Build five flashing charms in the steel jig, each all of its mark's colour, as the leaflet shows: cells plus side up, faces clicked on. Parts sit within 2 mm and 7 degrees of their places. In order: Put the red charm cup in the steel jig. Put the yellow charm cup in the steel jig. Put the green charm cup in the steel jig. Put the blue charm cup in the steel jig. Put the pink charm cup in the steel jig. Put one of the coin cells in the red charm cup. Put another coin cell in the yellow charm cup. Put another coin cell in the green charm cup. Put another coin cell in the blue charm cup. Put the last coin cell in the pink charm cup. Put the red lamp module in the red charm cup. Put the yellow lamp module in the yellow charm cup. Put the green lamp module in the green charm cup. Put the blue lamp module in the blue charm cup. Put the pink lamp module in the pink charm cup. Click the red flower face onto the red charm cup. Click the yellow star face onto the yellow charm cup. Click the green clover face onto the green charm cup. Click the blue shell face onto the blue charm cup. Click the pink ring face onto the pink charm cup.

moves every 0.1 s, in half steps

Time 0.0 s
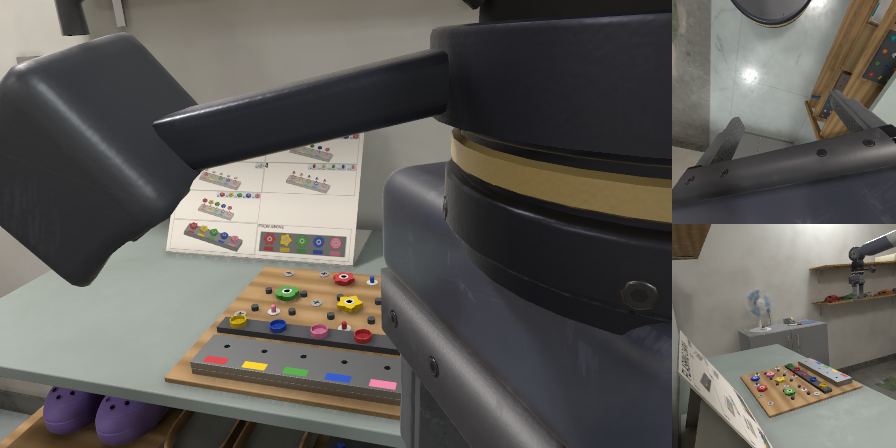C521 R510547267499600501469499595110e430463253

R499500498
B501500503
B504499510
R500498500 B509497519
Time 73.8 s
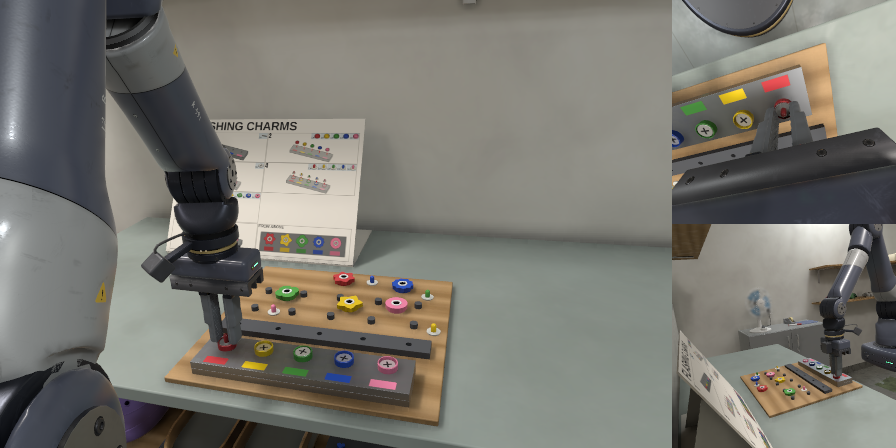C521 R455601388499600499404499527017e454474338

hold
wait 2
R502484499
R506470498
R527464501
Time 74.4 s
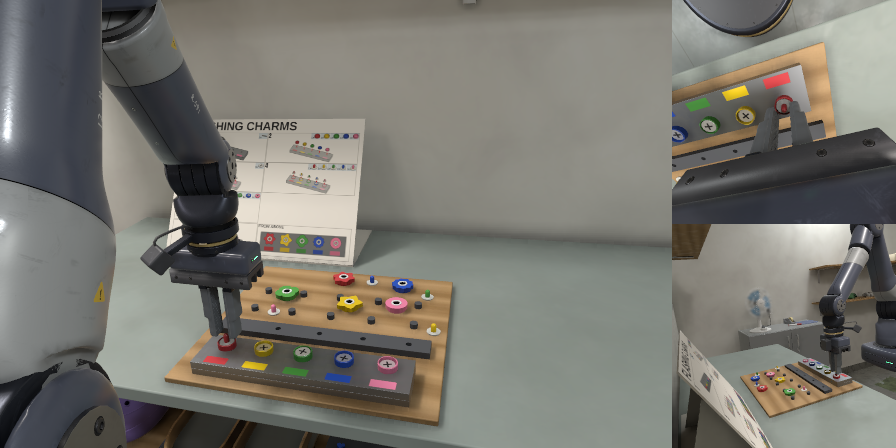C521 R455598388499600499404499527017e454472335

R551468505
R574478509
R591488510
R601496513
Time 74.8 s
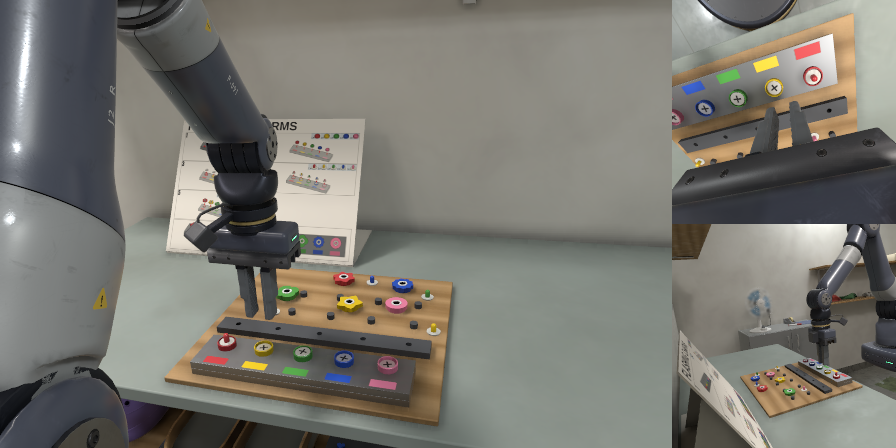C521 R471593390499600500404499527017e461472333

R601498513
R605500515
R604500513
R604498513
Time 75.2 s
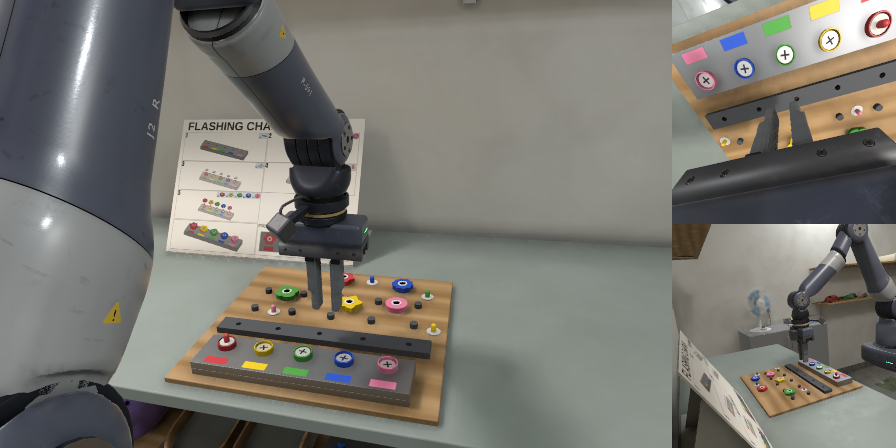C521 R493593394498600500404499527017e471475336

R603498511
R604500513502500499500
R601502513
R593512512
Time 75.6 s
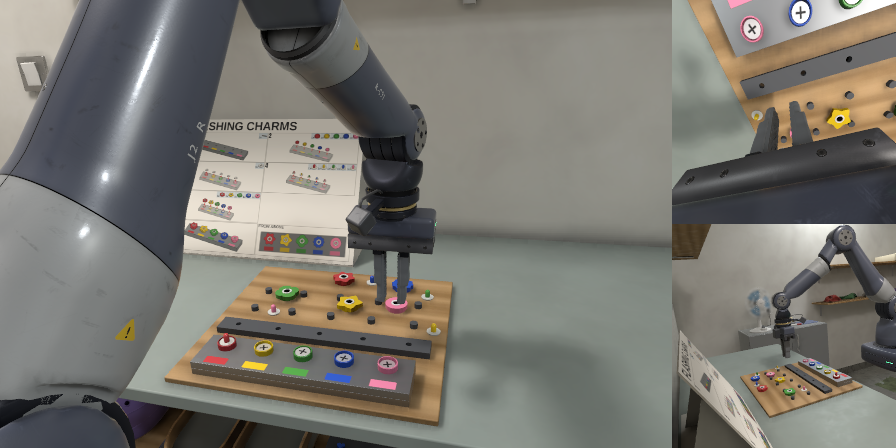C521 R513593396498600500404498527017e482481339

R579522510
R552530506
R528530503
R511520501
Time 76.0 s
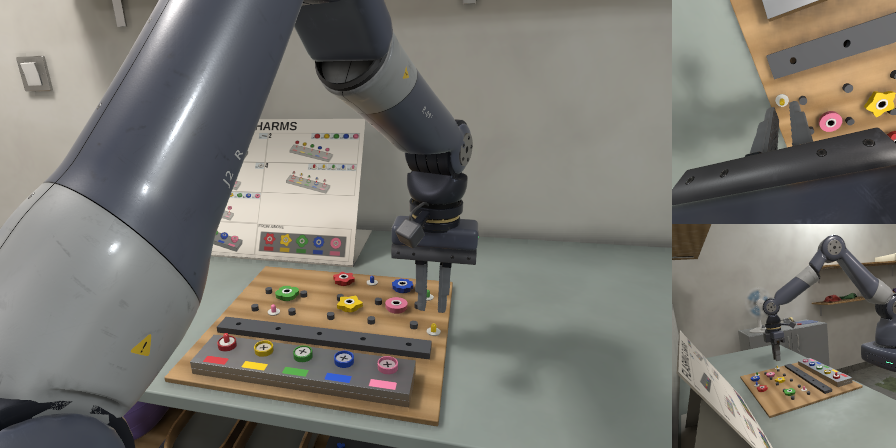C521 R528599399499600500404498527017e490488343

hold
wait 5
R499498498
hold
hold
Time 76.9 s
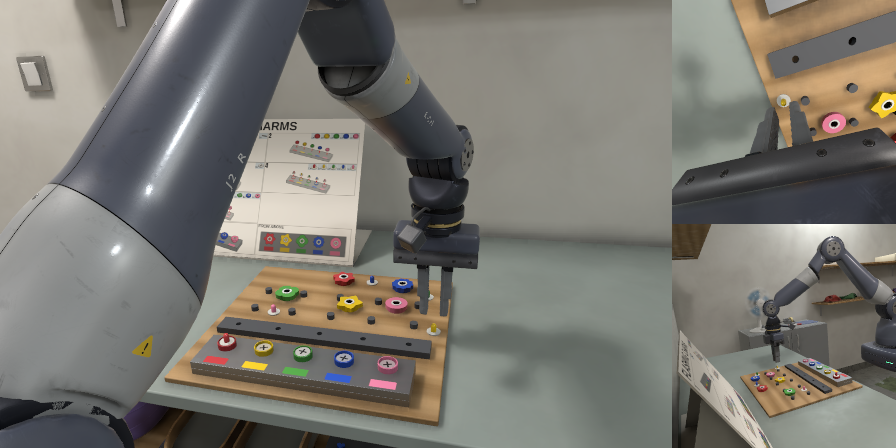C521 R528600399499600500404499527017e490488344

R499520498
R499538498
R499536498
R500520497
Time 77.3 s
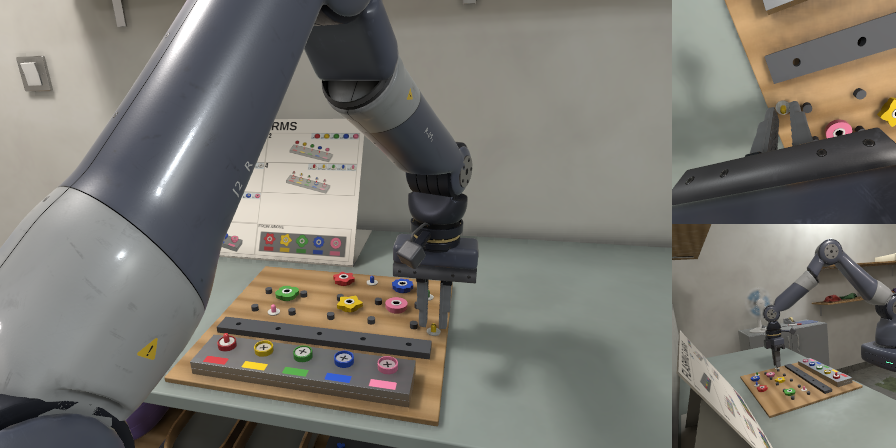C521 R528606399499600500404499527017e492491346

R500510497
hold
hold
hold
R500498500502500499490
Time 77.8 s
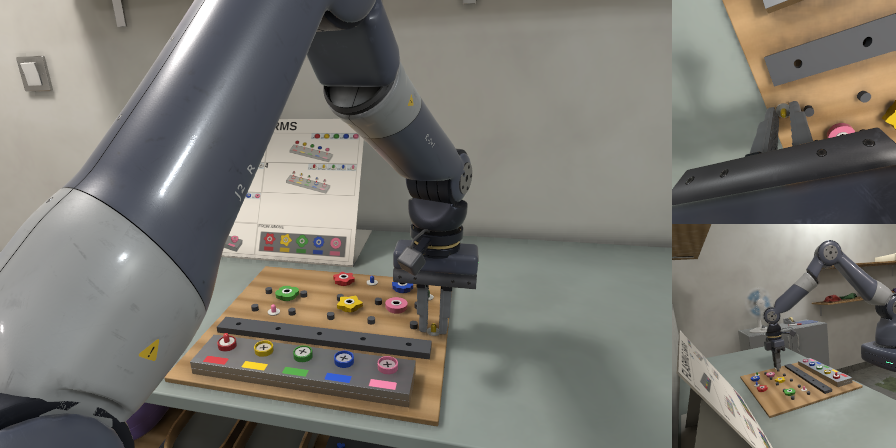C521 R528608398499600500404499527017e492492346

hold
hold
hold
hold
hold
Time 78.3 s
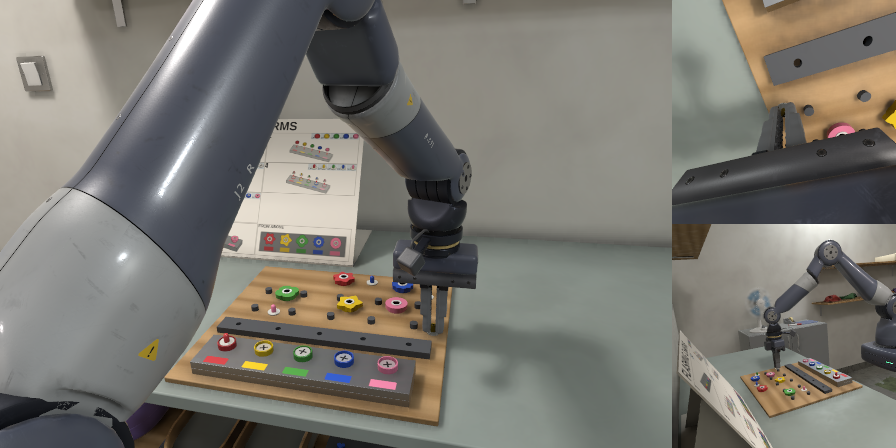C521 R528608399499600501404499527007e492491346

R499484498
R497468497
R488450495
R471442490
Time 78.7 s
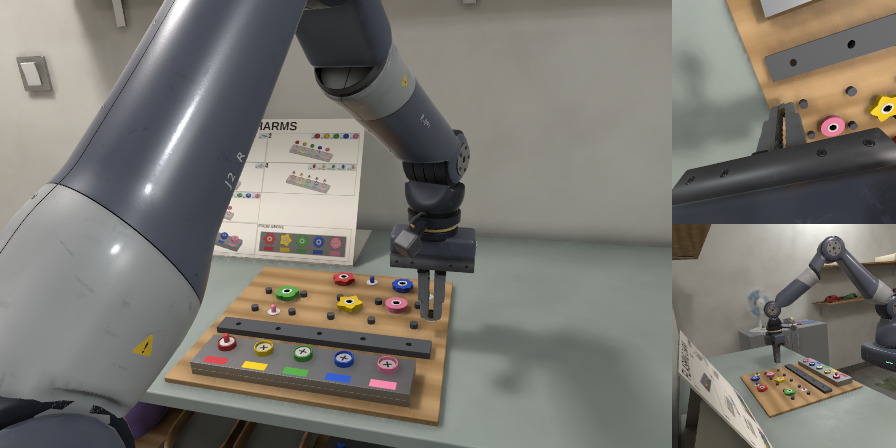C521 R526600398500600501404499527007e490488344

R443452485
R417468478498500501500
R403484476
R396494474
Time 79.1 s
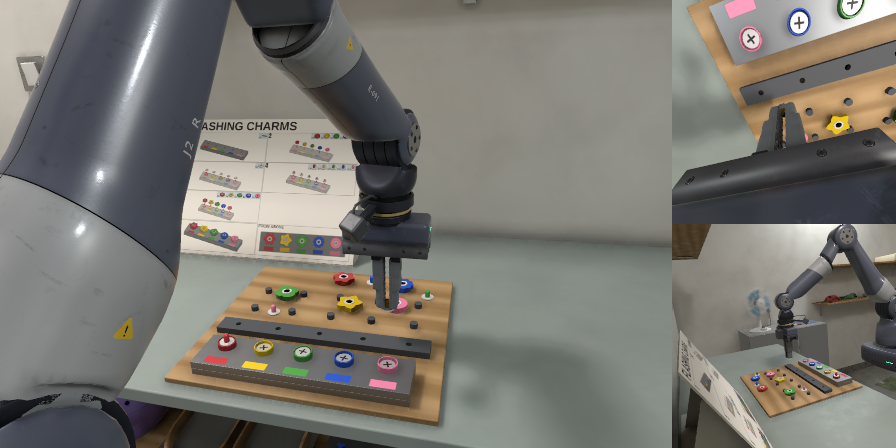C521 R508594394499600500404499527007e480479338

R396500474
R396500474
R399500475
R399500475
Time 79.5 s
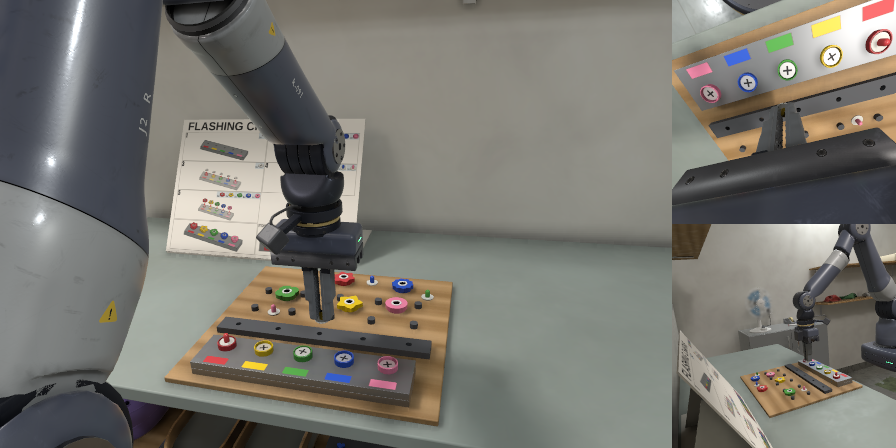C521 R488594389500600500404500527007e469473334

R406502477
R417508478498500501500
R439516483
R461520491
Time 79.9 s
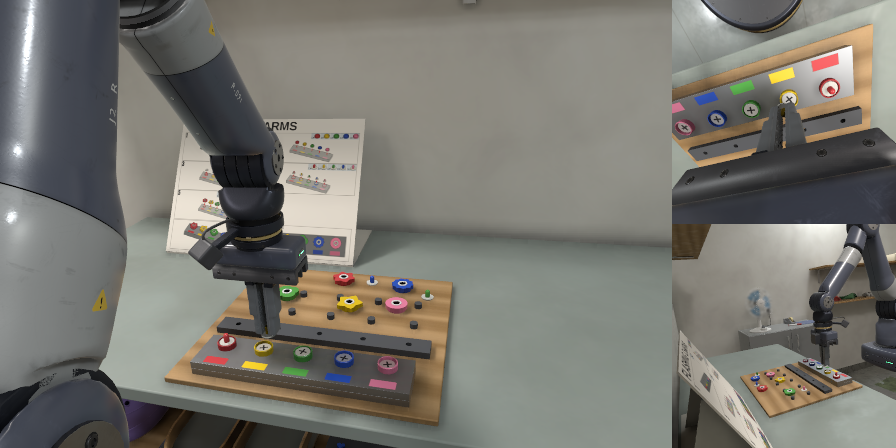C521 R470596384500600499404500527007e461471332

R483512496
hold
hold
R502500499
hold
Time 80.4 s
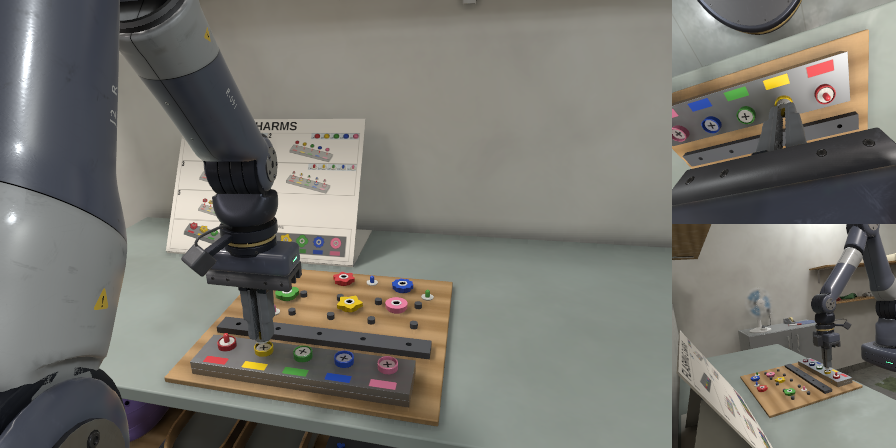C521 R468598384499600499404499527007e460471333

R502508499
R502516499
R499516498
R500510500
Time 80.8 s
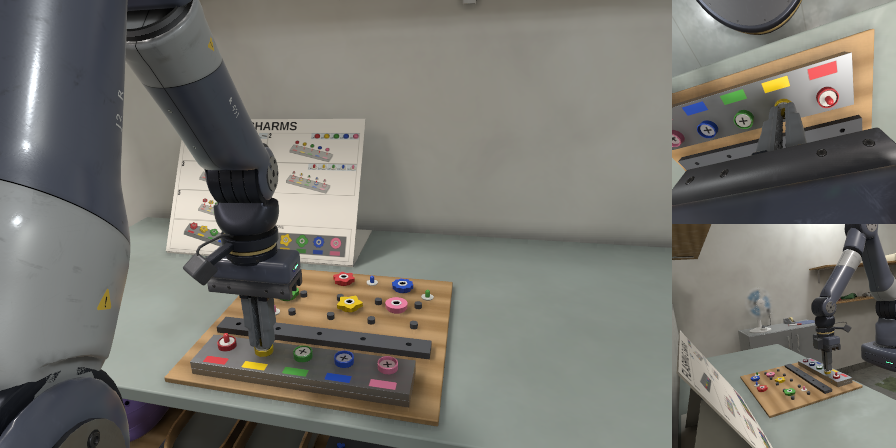C521 R468600384499600499404499527007e460473335

R502506499
hold
R500500497
hold
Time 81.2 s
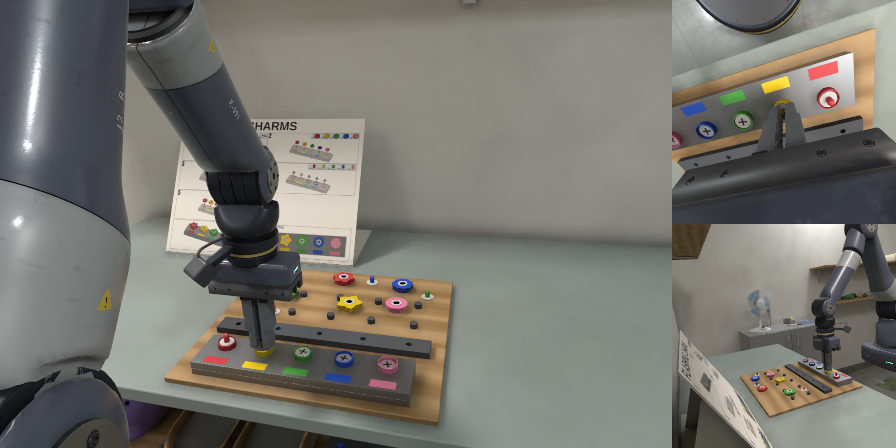C521 R468601384499600499404499527007e460473336

R500500497500500500510
hold
hold
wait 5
R503500500
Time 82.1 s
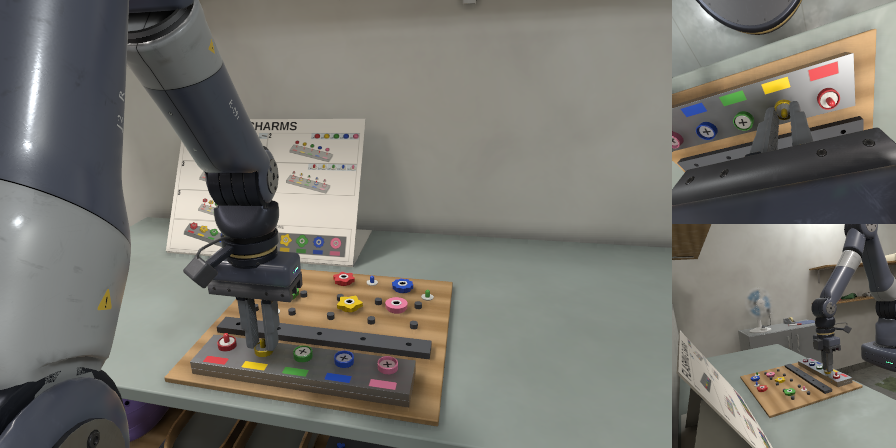C521 R468601384499600499404499527017e460473336

hold
hold
hold
R502484499
R504470502
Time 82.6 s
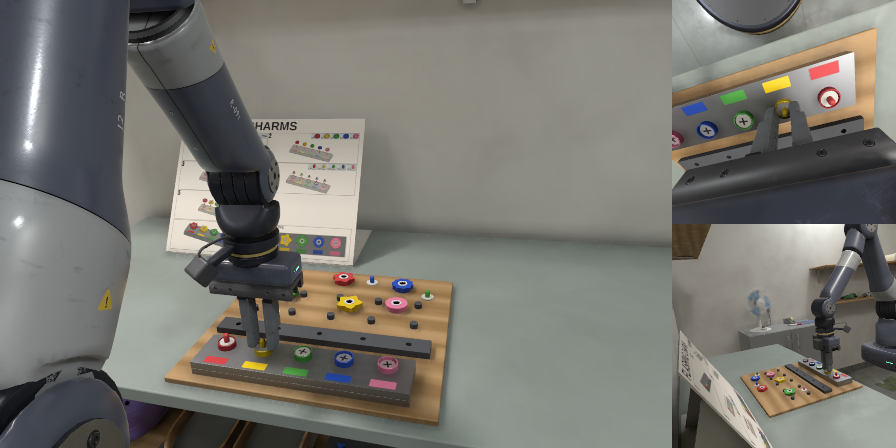C521 R469600384499600499404499527017e460472335

R522464511
R543466524
R565476538
R578488547
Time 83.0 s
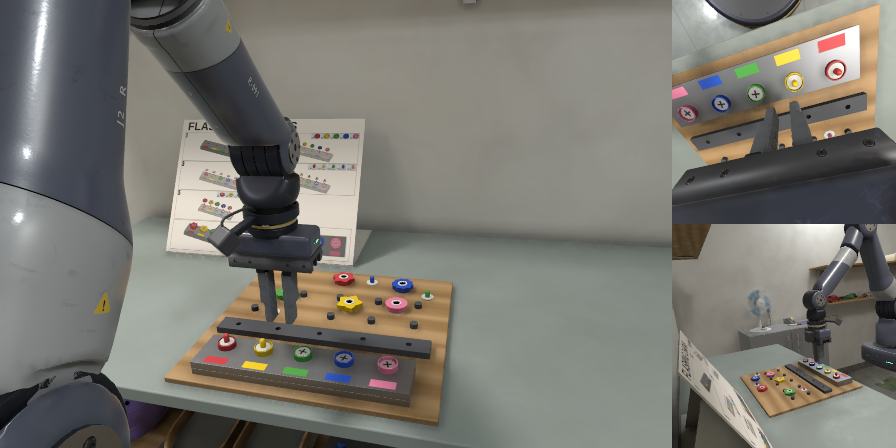C521 R477593389499600500404499527017e463472333

R586496554502500499500
R589498554
R589498554
R589500554
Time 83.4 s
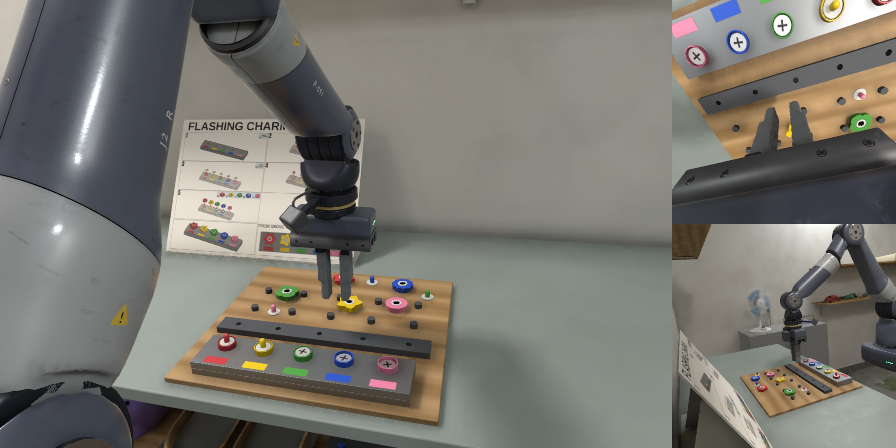C521 R496593402499600500404499527017e473479341

R587500553
R589498554
R589498554
R589502554
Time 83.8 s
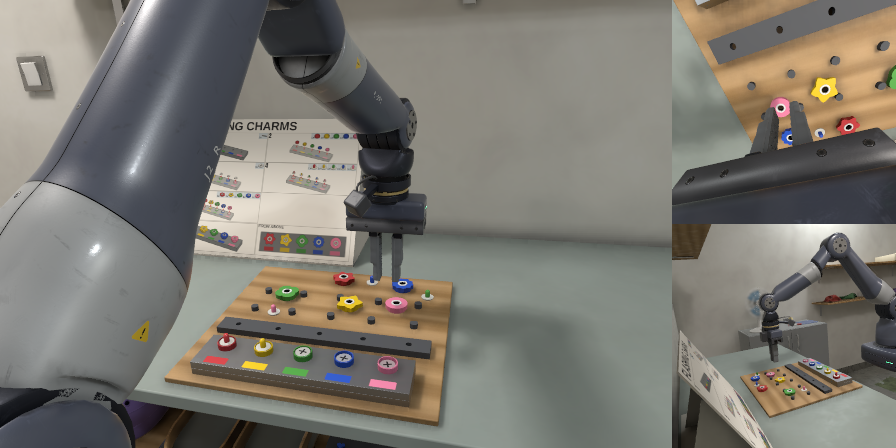C521 R515593414499600500404499527017e483489349

R578512547
R566520542
R545528530503500500500
R521530513
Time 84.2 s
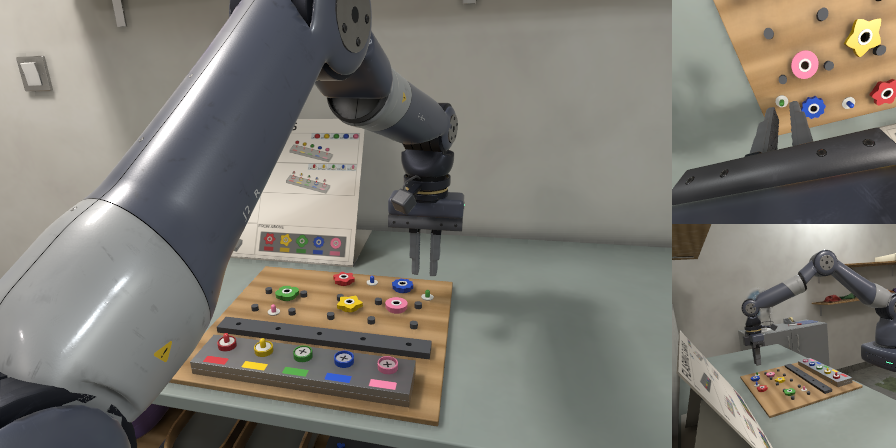C521 R529598423498600500404498527017e491502356

R508518504
R503506500
hold
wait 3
R497498497
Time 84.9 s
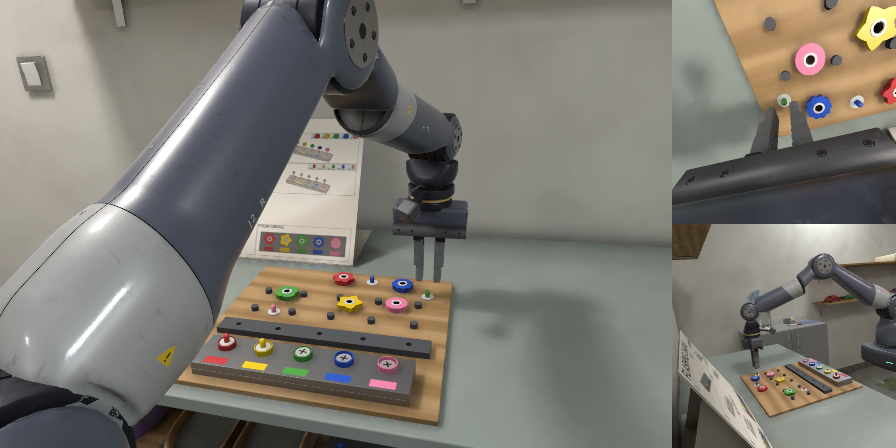C521 R531600424499600501404498527017e492504357

hold
hold
hold
R500518500
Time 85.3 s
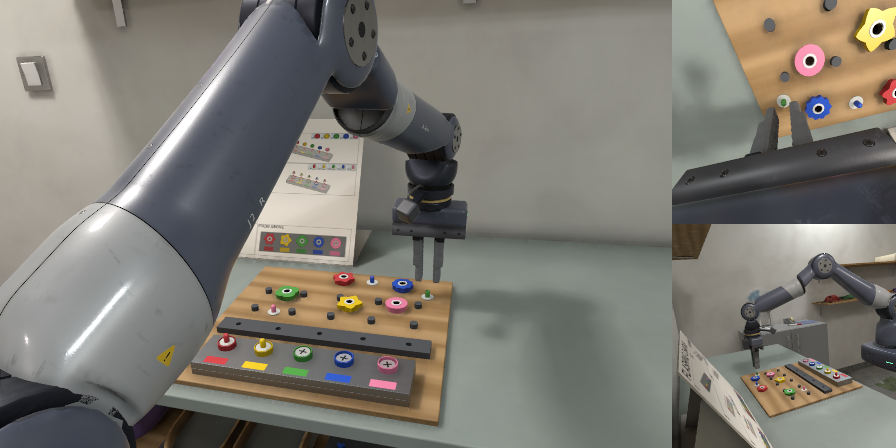C521 R530600424499600501404498527017e492504357

R500538500
R499536498
R500522497
hold
